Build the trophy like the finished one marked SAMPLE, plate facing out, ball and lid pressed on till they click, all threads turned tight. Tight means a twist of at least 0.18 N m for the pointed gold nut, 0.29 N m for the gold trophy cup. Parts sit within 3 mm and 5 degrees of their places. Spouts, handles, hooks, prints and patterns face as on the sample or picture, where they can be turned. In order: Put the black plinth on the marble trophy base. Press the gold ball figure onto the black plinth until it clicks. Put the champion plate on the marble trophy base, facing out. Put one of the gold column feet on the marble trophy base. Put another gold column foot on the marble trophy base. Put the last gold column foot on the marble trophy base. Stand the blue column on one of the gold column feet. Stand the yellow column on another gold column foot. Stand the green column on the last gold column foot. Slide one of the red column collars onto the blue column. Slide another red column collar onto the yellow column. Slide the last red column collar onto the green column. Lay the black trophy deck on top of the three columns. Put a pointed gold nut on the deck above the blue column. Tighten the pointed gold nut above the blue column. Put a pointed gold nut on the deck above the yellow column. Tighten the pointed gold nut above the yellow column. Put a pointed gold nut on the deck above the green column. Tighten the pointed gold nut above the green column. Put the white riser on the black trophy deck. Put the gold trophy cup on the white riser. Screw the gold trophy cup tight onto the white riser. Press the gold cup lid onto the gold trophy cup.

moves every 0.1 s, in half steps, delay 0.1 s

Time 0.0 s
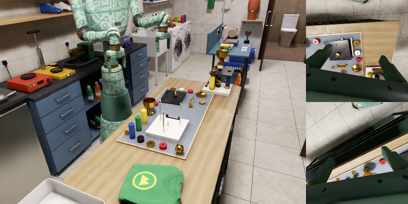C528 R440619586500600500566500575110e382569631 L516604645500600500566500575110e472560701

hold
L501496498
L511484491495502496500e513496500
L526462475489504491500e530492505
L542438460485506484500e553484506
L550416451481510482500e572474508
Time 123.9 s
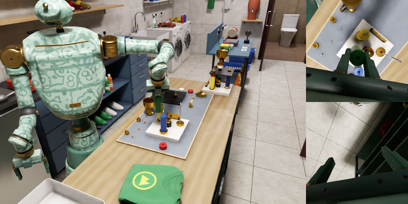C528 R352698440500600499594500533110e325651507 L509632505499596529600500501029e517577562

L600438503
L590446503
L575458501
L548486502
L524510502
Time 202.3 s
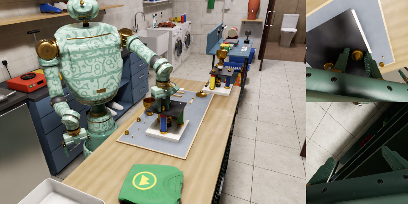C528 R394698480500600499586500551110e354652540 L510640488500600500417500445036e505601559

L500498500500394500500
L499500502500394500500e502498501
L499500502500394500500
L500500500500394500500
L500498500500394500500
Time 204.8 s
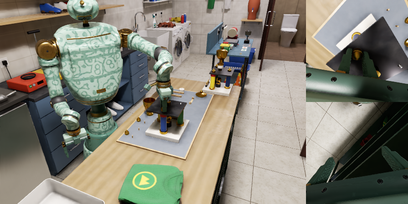C528 R394698480500600500586500551110e354652540 L510639488500600500496500600024e511590561

L497500503500612500500
L497500503500612500500
L497500503502612501500
L497500503502612501500
L497500503500612500500
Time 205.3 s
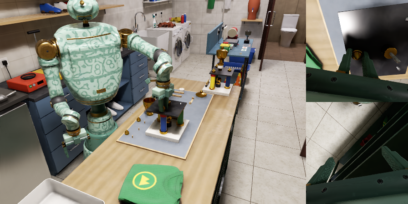C528 R394699480500600500586500551110e354652540 L510639488500600500582500557024e510593560

L499500504500612500500
L499500504502614501500
L499500504503614500500
L499500504501612498500
L500500506500612500500
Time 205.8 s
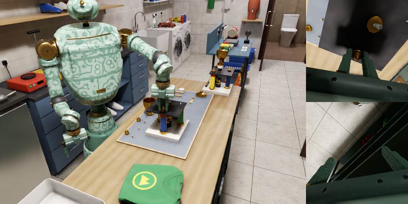C528 R394699480500600500586500551110e354652540 L510639488500600500595500470024e509595560

L502500504500612500500
L502500504501612498500
L502500504501612498500
L502500504501612498500
L502500504500612500500
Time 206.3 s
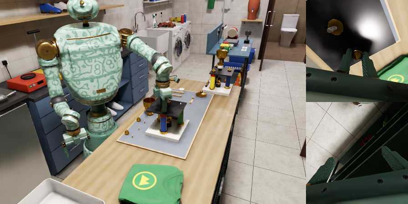C528 R394698480500600500586500551110e354652540 L510639488500600499525499403024e507598560

L503500503500612500500
L503502503500612500500
L502502501500612500500e488514495
L502502501500612500500
L502502501500612500500
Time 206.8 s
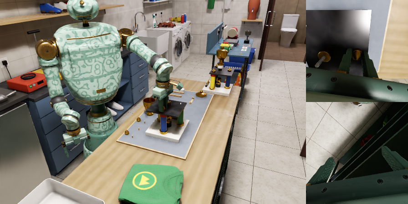C528 R394698480500600499586500551110e354652540 L510640488499600500424499435024e505601559

L502502501500612500500
L500502500500612500500
L500502500500612500500
L500502500500612500500
L500502500500602500500
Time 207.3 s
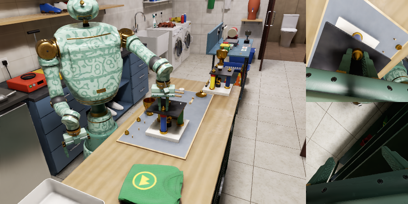C528 R394698480500600499586500551110e354652540 L510640489500600500405500530024e503603558

L500502500500564500500
L497502500500526500500
hold
hold
L500500500
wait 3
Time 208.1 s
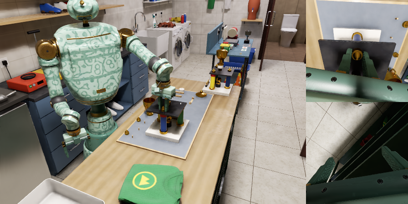C528 R394698480500600499586500551110e354652540 L510640488500600500418500557024e503603558

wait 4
L500500500500492500512
L500500500500456500500
L499500502500416500500
L499500502500398500500
L499500502500394500500
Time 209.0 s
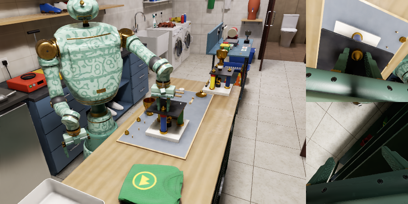C528 R394698480500600500586500551110e354652540 L510640488500600500401500510036e504602559

L500500500500394500500
L498498499500394500500
L500498500498394499500
L499498502498394499500
L500500503500394500500
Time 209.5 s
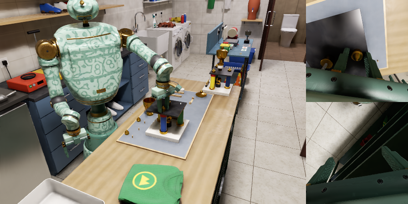C528 R394698480500600500586500551110e354652540 L510640488500600499436500423036e506600560

L500498500500394500500
L500500500500394500500
L499498502500394500500
L499498502500394500500
L500498500500394500500
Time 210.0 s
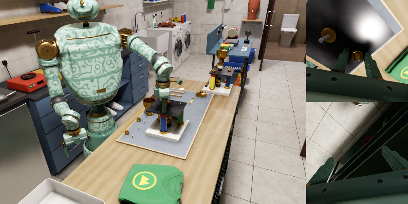C528 R394698480500600499586500551110e354652540 L510640488500600500528499404036e508597560

L500500500500394500500
L500498500500394500500
L499498502500394500500e503496500
L499498502500394500500
L499500502500394500500
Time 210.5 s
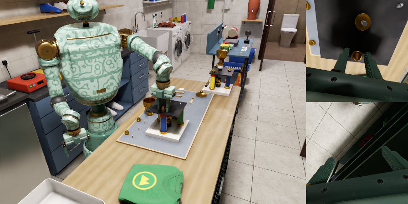C528 R394698480500600499586500551110e354652540 L510640488500600500592500460036e509595560

L502498501500394500500
L502500501500394500500
L499500502500394500500
L499498502500394500500
L500498500498394499500
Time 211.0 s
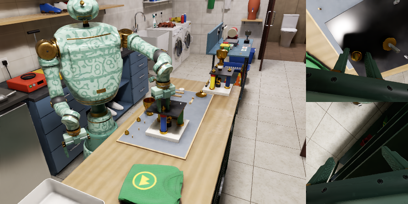C528 R394698480500600500586500551110e354652540 L510640488500600500578500562036e510592561

L500500500498394499500
L500498500500394500500
L499498502499394502500
L499498502500398500500
L500498500500416500500
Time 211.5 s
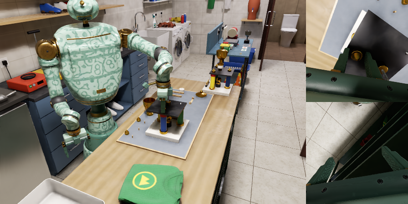C528 R394698480500600500586500551110e354652540 L510640489500600500494500600036e511588561

L500500500500446500476
L499500502500510500500
L499498502500574500500
L499498502500604500500
L499500502500610500500
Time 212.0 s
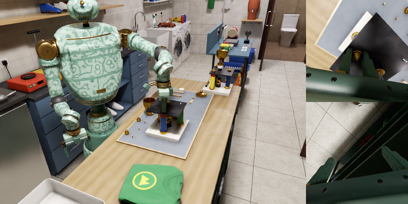C528 R394699480500600500586500551110e354652540 L510640488500600500516500599023e511589561

L499500502500610500500
L499500502500610500500
L500500503500610500500
L500500503500612500500
L500500503500610500500
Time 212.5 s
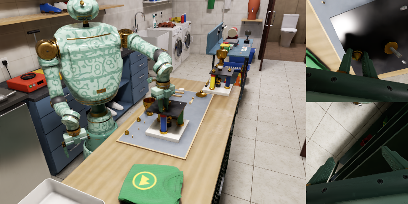C528 R394699480500600500586500551110e354652540 L510640488500600500588500548023e510592561

L500500503502610501500
L500500503502610501500
L500500503500610500500
L500500503500608500500
L500500503500610500500e490516497
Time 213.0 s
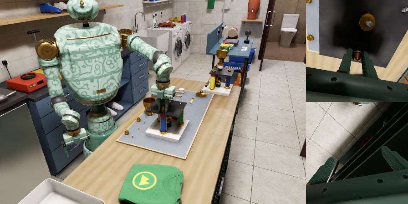C528 R394699480500600500586500551110e354652540 L510640488500600499587500451023e509595561

L500500503501610498500
L500500503501610498500
L500500503500610500500
L500500503500610500500
L500500503500610500500
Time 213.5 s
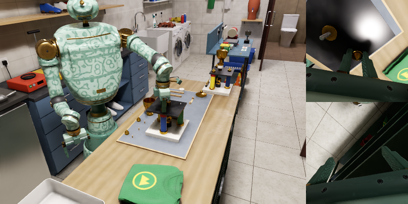C528 R394699480500600500586500551110e354651540 L510640488500600499495499400023e507599560

L500500503500610500500
L500500503500610500500
L500500503500610500500
L502500501500610500500
L502500501500610500500
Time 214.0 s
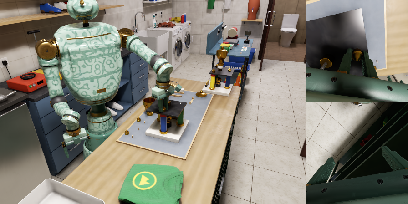C528 R394698480500600500586500551110e354651540 L510640488500600499413499451023e505601559

L500500503500610500500
L499500502500610500500
L499500502500610500500
L499500502500602500500
L499500502500564500500
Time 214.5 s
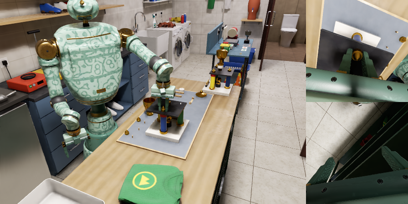C528 R394698480500600500586500551110e354651540 L510640488500600500408500539023e504602559

L499500502500524500500
hold
hold
L499500502500458500513e498504499
L499500502500414500500
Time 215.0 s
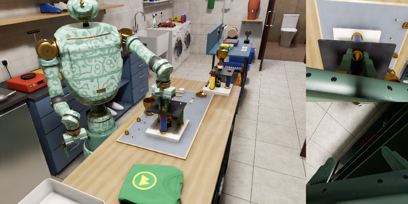C528 R394698480500600500586500551110e354652540 L510640488500600500411500546036e503603559

L499500502500394500500
L500498500501394498500
L500498500500394500500
L500498500500394500500
L500498500500394500500
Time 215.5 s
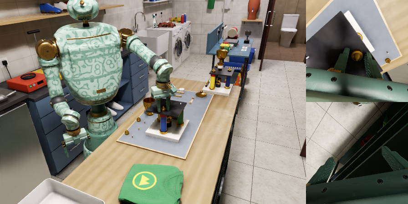C528 R394698480500600500586500551110e354652540 L510640488500600500408500462036e504601559

L500498500500392500500
L500500503500394500500
L499500502500394500500
L499498502501394498500
L500498500501394498500
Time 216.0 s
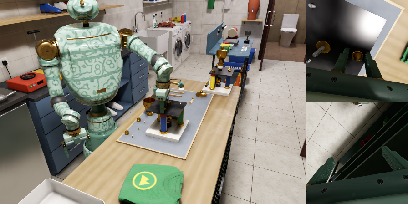C528 R394698480500600499586500551110e354652540 L510640488500600500481500402036e506599560

L500498500498394499500
L500500500498394499500
L500498503500394500500
L499498502500394500500e502496501
L500498500500394500500
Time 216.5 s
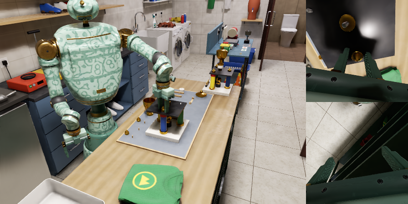C528 R394698480500600500586500551110e354652540 L510640488500600500571500429036e508596560

L500500500500394500500
L500500500500394500500
L499500502500394500500
L500498503500394500500
L499498502498394499500
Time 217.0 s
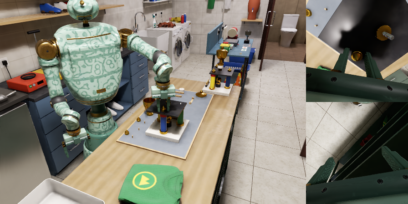C528 R394698480500600500586500551110e354652540 L510640488500600500598499519036e509594560

L500498500498396499500
L500498500499394502500
L500498500499394502500
L499500502500394500500
L499498502500394500500
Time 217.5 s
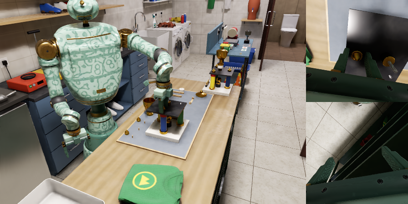C528 R394698480500600499586500551110e354652540 L510640488500600500530500595036e511590561

L500498500500398500500
L500498500500414500500
L499500502500446500476
L500500503500512500500
L500498500500574500500
